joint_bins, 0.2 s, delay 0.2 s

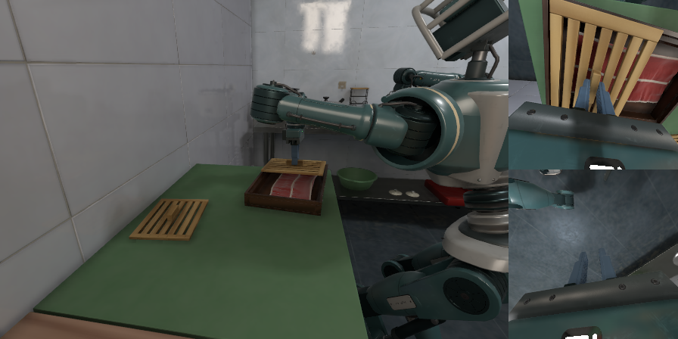R joints 112 67 -95 128 -74 97 -41, 338 -257 148, 0 -1 -100, 98 22 0, 22. L joints 104 44 -104 104 101 -87 96, 443 191 79, -6 2 -100, -62 78 5, 13. Torso joints 288. Base. Camera -250 831 398, 78 -52 -35, -56 -83 -2

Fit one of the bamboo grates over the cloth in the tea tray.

128 128 128 128 128 128 128 50 126 125 128 126 128 129 130 1 128 128 128 128
